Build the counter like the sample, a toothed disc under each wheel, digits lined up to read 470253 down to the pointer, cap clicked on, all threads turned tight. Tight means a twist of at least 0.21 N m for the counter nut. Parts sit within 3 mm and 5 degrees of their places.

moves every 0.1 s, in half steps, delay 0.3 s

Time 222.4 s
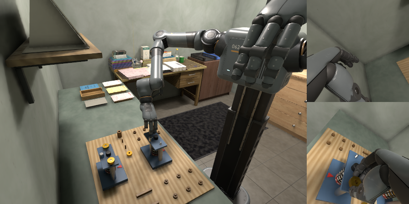C529 R498635418501600501515501401021t518528623i525566625m506566624r487541557e512541515 L547525323500600500576500565096t517513622i529394623m506393625r482393621e656477350

R498498500500574500500t500508498i500496498m500495498
R498496500500592500500t500509498m500494498
R496496500500606502500t500511498i500495499
R496496502498612502500t500512497i500494499m500493498
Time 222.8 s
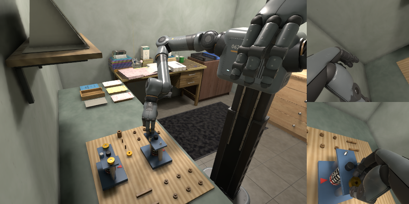C529 R498635418501600500472501404021t517528623i525565625m506566624r487542557e518552523 L547525323500600500576500565096t517513622i529394623m506393625r482393621e656477350

R496496502498612502500
R496500502500612500500t501515496i499493498m500494498e522598415
R498504500502588500500t502510498i500496499m500499500
R500506498504542500500t502503500r500499501
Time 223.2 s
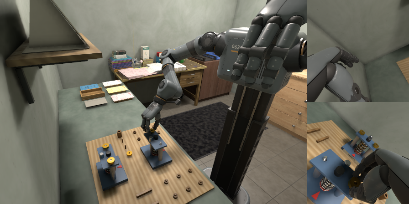C529 R498634418501600500414500449021t516527624i525565624m506564624r486543557e526572521 L547525323500600500576500565096t517513622i529394623m506393625r482393621e656477350

Rt503504499r500499502
R500506498t503505499m500499500
Rt503506498i500499500
Rt502504499i500500501r500500501
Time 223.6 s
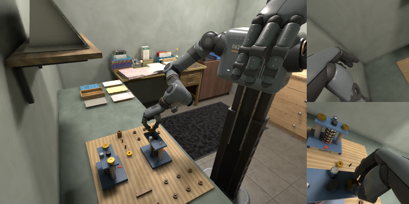C529 R498633418500600499400500508010t515533622i525560623m506560623r486543557e530588508 L547525323500600500576500565096t517513622i529394623m506393625r482393621e656477350

R498504496t502499500i500504501m500504500r500499503
R498504496500472498500t501492501i501509501m500509501r500498507
R500504496500426500500t501490501i501510501m500511501r500498507e481438563
R502506500502394500500t501489502i501507501
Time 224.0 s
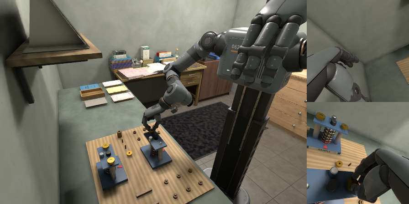C529 R498633419499600500400499509010t515533622i525560623m506559623r487542559e530588507 L547525324500600500576500565096t517513622i529394623m506393625r482393621e656477350

R504506502502382500500t501490502r500500502
R504504502500382500500t500492501
R504502500500384498500
R502500498500396498500t500501500
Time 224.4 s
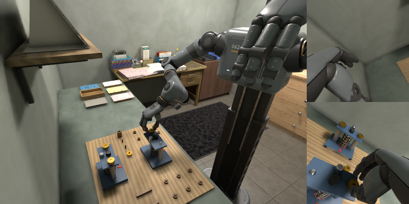C529 R497634418499600500407500464026t517527623i526569624m506570624r487540566e526577517 L547526323500600500576500565096t517513622i529394623m506393625r482393621e656477350

R498498498498416500500t500503500
R498500500498432500500
R498500504498436500500
R498498504500438500500
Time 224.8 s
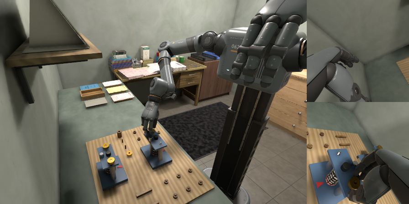C529 R498634418500600501464501407034t517520624i526570625m506571624r487540566e520556524 L547525324500600500576500565096t517513622i529394623m506393625r482393621e656477350

R498498502500438500500
R500498498500436500500
R500498496500430500500e488538467
R500500500502412500500
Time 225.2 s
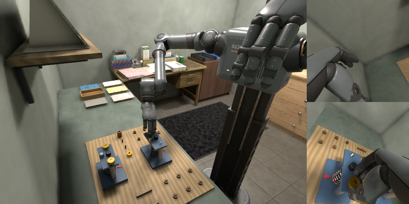C529 R497634418499600501512501401031t517523624i526570625m506571624r487540566e514545518 L547525323500600500576500565096t517513622i529394623m506393625r482393621e656477350

R500502502502394500500
R498498498500386500500
R500500498502384500500
R500500498502384502500e483514402
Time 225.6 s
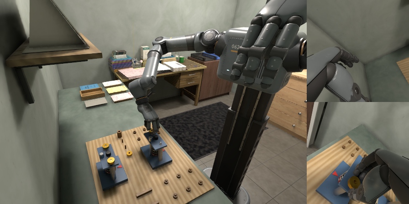C529 R498634418499600500563501422031t517523624i526571625m506571624r487540566e511551510 L547525323500600500576500565096t517513622i529394623m506393625r482393621e656477350

R500502500502384502500e487500407
R500500502504384502500
R500502502504384504500e497496430
R498504502502384504500
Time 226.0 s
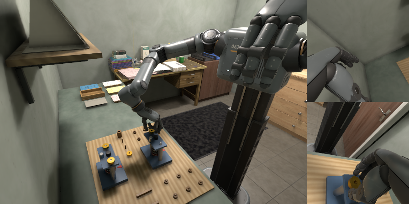C529 R498634417500600499600500497031t517523624i526571625m506571624r487540566e507557490 L546526323500600500576500565096t517513622i529394623m506393625r482393621e656477350

R498504502502396502500e499486464
R500504502502438502500
R500502500500478502500
hold
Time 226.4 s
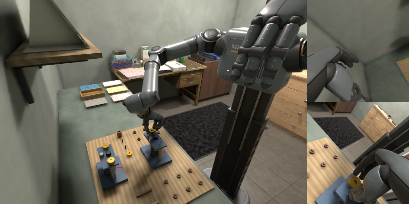C529 R498634417501600499567500574031t517523624i526571625m506571624r487540566e506557476 L547525323500600500576500565096t517513622i529394623m506393625r482393621e656477350

hold
hold
R498498500502500500500t500501500i500498500
R498498498510500497500t500505500i499494500m500496501e500486474
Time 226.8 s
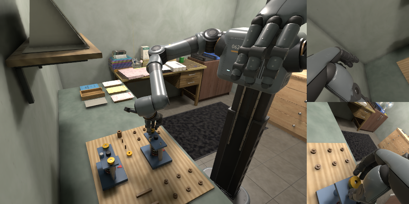C529 R498635417501600500543500590031t517523624i526571625m506571624r487540566e506555473 L547525323500600500576500565096t517513622i529394623m506393625r482393621e656477350

R498498498517500493500
R498498498t500505500i499494500m500495500e502492472
R500500500504504498500t499500500m500494500e501494492
R500500500500516500500t500500499i500497499m500499499e500498502
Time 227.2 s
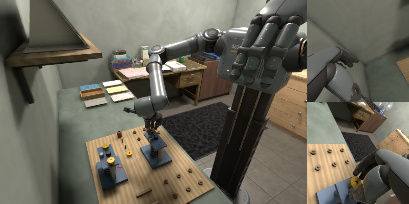C529 R498635418502600503543497590029t517524624i525569625m506570624r487540566e506554471 L547525323500600500576500565096t517513622i529394623m506393625r482393621e656477350

R500500502500534500500t500506498i500495498m500496498
R498500500500568500500t501513497i499493498m500495497r500500497
R498500500500598500500t502517496i499492498m500493498
R498500500498610500500t502515497r500500497e494498558
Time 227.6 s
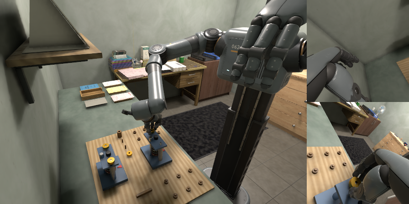C529 R498634418504600508548491587024t517525624i525565625m506566625r487540566e506553468 L547526323500600500576500565096t517513622i529394623m506393625r482393621e656477350

R498500500498612500500m500493498r500500497
R498498502498612500500i499491497r500500497
R498500502498612500500i499490497m500492497r500500497
R498500500498612498500
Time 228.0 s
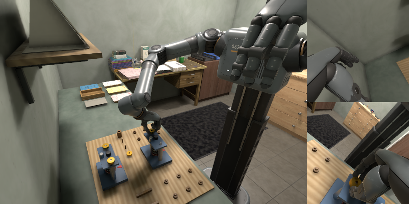C529 R498635418507600504591492541021t517528623i525565625m506566625r487540564e505554476 L547525323500600500576500565096t517513622i529394623m506393625r482393621e656477350

R498498500498612500500r500501497
R498498500498614500500e523454596
R498498502498608502500
R496498500498580502500r500501498
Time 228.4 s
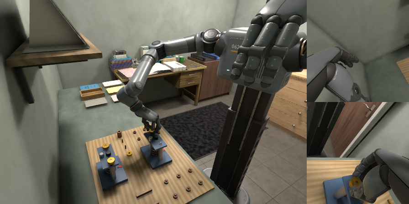C529 R498635418508600497591492459021t517528624i525565625m506566625r487540560e506552496 L547525323500600500576500565096t517513622i529394623m506393625r482393621e656477350

R496498500496550500500
R496498500498536502500
R496498500500534502500
R496498500498534502500
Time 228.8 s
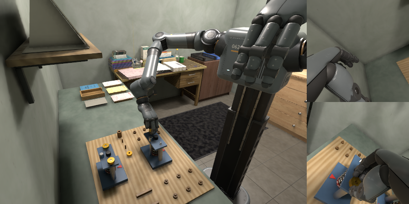C529 R498635418503600493539492408021t518528624i525565625m506566625r487541558e511543513 L547525323500600500576500565096t517513622i529394623m506393625r482393621e656477350

R496498500498532502500
R498498500498534502500
R500498500498536502500
R500496500500540502500
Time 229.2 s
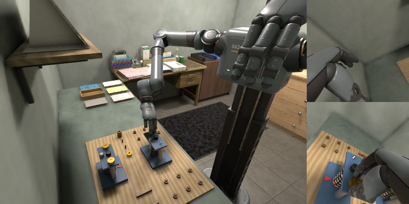C529 R498635418502600492512492401021t518528624i525565625m506565625r487542557e513539516 L547525323500600500576500565096t517513622i529394623m506393625r482393621e656477350

R498496500500542500500t500511497i499492498m500495498r500501500
R498496500498544500500t500510497m500496498
R498498500498550502500t500511497
R498498500500574502500t500513496i499491497m500495498
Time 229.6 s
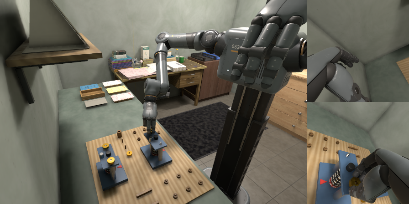C529 R498635418499600492485492402021t518528624i525565625m506565625r487542557e517546523 L547525323500600500576500565096t517513622i529394623m506393625r482393621e656477350

R498496500500600500500t500515496
R496496502500612500500t500513497i499492498m500496499
R496496502500614502500t501514496i499491498m500495499
R496498502500614502500t501515496m500496499
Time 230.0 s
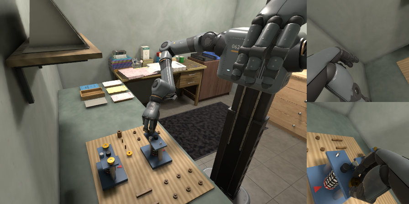C529 R498635418496600493446492416021t517527624i525565625m506565624r486543557e525561527 L547525323500600500576500565096t517513622i529394623m506393625r482393621e656477350

R496498502502602500500m500498499
R498500502504560500500i500494498e511546431
R498502502502520500500
Rt502507498i500501500m500501500
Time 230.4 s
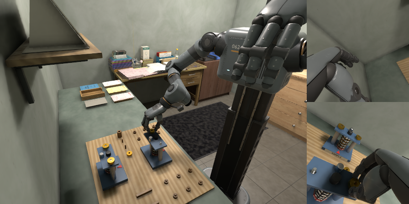C529 R498634418491600497401491486020t517526624i525563625m506562624r486543557e534588513 L547525323500600500576500565096t517513622i529394623m506393625r482393621e656477350

Ri500499500m500499500r500500501
R496506502502498498500
R496506500502498494500t499500500i500502500m500501500r500499504
R496504500503486490500t499494501i501508501m500506501r500499505
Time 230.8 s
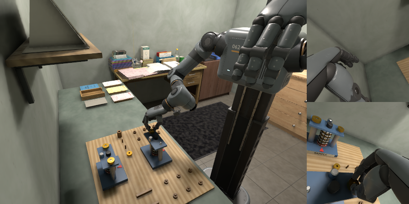C529 R499633418491600500401491514010t517534622i525559624m506562623r486543557e536595505 L547525323500600500576500565096t517513622i529394623m506393625r482393621e656477350

R496504500503444488500t499491502i501511501m500509502r500499505
R498504502503402490500t499490502i501509501m500507501r500500506e469422590
R502504504502384494500t499490501r500499505
R504504504502380498500t498490501
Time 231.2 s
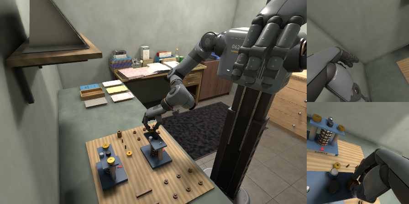C529 R498634418495600500401495511013t518532622i525561624m506563623r487542560e536594505 L547525323500600500576500565096t517513622i529394623m506393625r482393621e656477350

R504502500500380500500t498493501e456380551
R504500496498384500500t499500500
R500500498498402500500t500503500
R498498500498420500500
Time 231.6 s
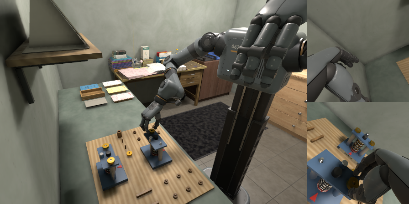C529 R498634418500600501422501438031t517522624i526570625m506570624r487541566e529576523 L547525324500600500576500565096t517513622i529394623m506393625r482393621e656477350

R498498502500430500500
R498500504500432500500
R498500502500432500500
R498498500500430500500
